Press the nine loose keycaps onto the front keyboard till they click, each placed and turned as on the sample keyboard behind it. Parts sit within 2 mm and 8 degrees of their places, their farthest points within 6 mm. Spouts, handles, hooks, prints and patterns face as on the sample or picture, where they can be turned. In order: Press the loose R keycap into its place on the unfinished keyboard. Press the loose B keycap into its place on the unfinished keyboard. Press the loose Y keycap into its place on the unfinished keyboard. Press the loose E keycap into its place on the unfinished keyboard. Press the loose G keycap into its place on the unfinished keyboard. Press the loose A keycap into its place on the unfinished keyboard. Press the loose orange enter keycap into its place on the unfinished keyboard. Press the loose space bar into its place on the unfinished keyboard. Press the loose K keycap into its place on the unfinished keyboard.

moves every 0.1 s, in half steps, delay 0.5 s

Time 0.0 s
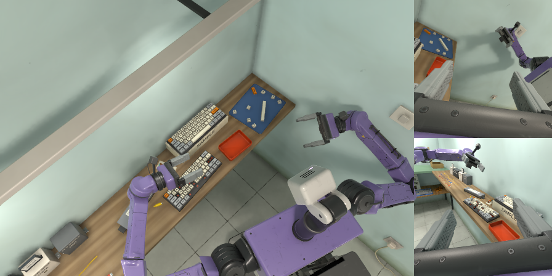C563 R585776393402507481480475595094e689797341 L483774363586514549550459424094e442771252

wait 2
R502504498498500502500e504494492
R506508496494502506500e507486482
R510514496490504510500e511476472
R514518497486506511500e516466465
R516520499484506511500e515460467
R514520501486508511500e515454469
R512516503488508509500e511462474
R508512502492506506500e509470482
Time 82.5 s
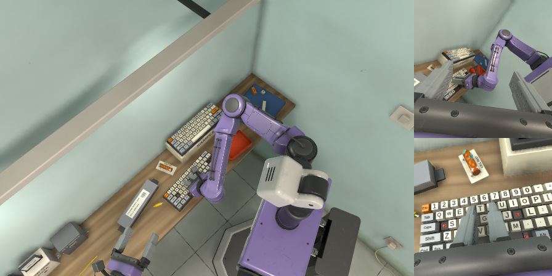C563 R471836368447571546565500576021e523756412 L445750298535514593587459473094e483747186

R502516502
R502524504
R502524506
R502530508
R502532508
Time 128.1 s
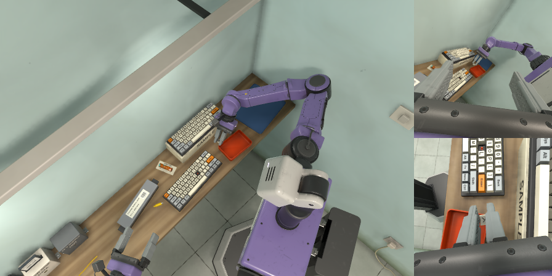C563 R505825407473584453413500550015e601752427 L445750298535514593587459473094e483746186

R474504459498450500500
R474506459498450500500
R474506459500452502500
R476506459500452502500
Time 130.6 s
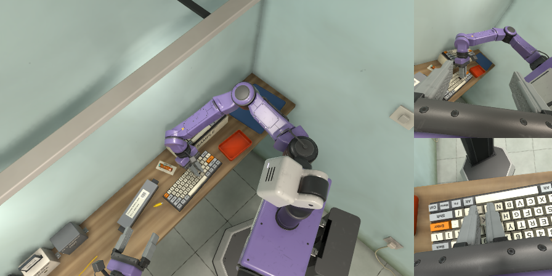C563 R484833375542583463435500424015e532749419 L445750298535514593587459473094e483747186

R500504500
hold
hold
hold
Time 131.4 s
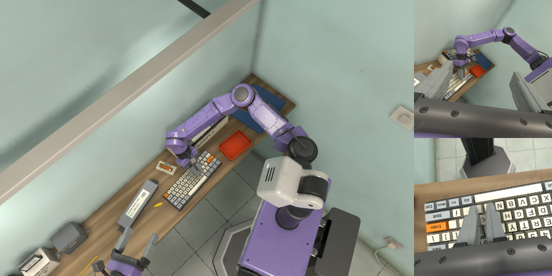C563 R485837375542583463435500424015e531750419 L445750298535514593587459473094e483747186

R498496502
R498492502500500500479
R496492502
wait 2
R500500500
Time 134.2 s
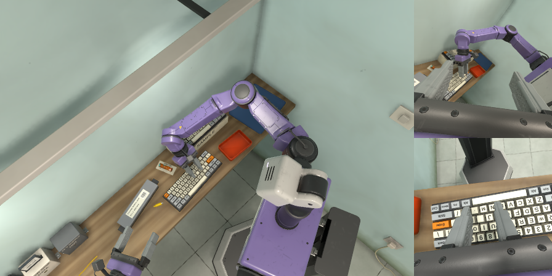C563 R482825372542583463434500425047e531746419 L445750298535514593587459473094e483747186

R477466377490500490500
R489474373489500488500
R499480374488500490500
R511484378488500490500
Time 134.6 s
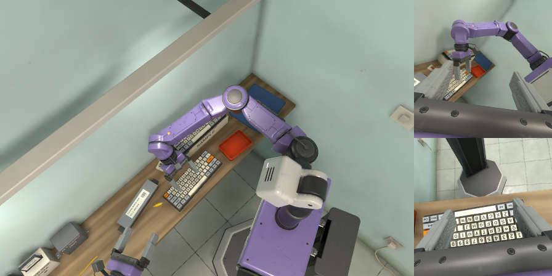C563 R473813357546580461435500424094e522742411 L444750298535514593587459473094e483747186

R519488389488502490500
R520492413490502492500
R517496439492502494500
R509498466496500496500
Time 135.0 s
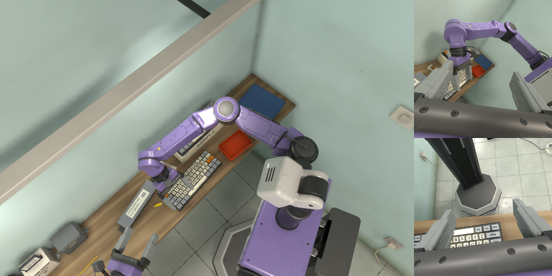C563 R469807336551574456435500424094e513744400 L445750298535514593587459473094e483747186

hold
hold
hold
R490502492
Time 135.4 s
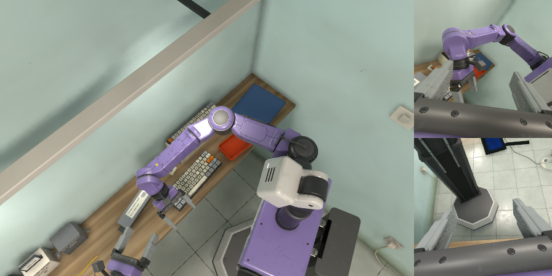C563 R472805319555568452435500424094e509748393 L445750298535514593587459473094e483747186

R479502481
R471500473
R471500471
R479500477
hold
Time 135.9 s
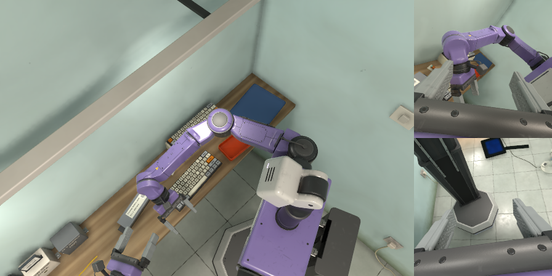C563 R473805316556567452435500424094e508749391 L445750298535514593587459473094e483747186

hold
hold
hold
hold
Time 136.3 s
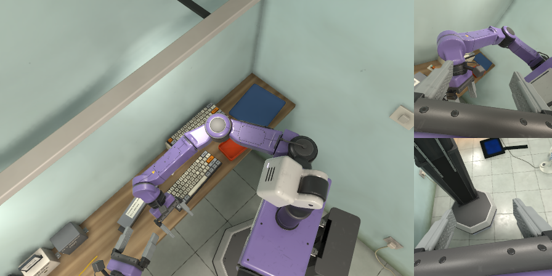C563 R469805312557567452435500424094e505749385 L445750298535514593587459473094e483747186

hold
hold
hold
hold
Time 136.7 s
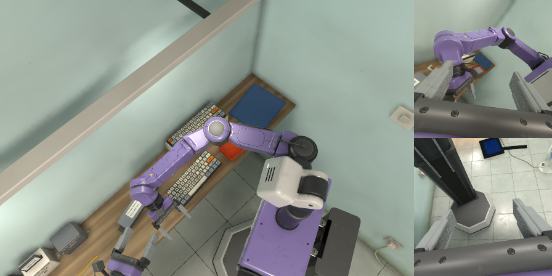C563 R468805310556567452435500424094e504750383 L445750298535514593587459473094e483747186

hold
hold
hold
hold
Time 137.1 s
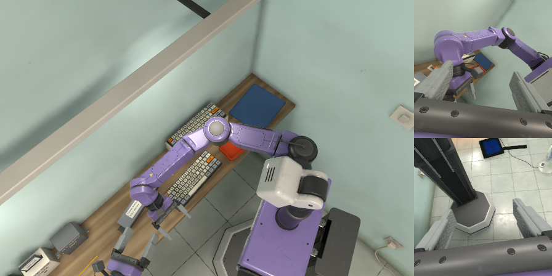C563 R468805310556567451435500424094e505750383 L445750298535514593587459473094e483747186

hold
hold
hold
hold
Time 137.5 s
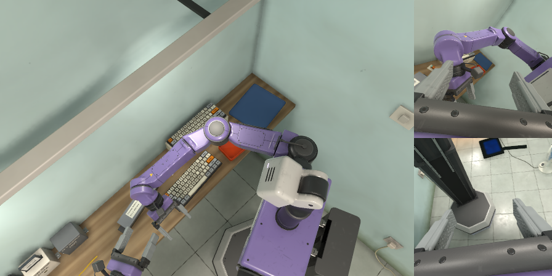C563 R468805310556567451435500424094e505750383 L445750298535514593587459473094e483747186

hold
hold
hold
hold
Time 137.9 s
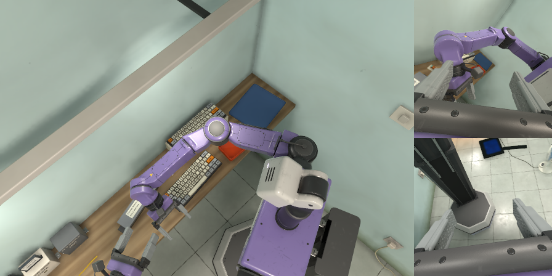C563 R468805310556567451435500424094e505750383 L445750298535514593587459473094e483747186

done
